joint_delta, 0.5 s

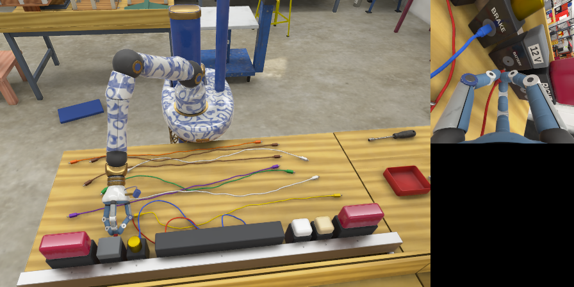R joints 47 53 10 104 -51 -38 74, 629 -292 58, 87 -2 -50, 23 -86 45, 4, tips 0 -12 146, 4 2 142, -11 9 147. Torso joints 526. Base. Camera 1132 -43 962, -69 10 -72, 13 99 2

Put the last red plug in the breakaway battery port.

R473506506465526550512496t500508496i499499499m508488494 B500500500
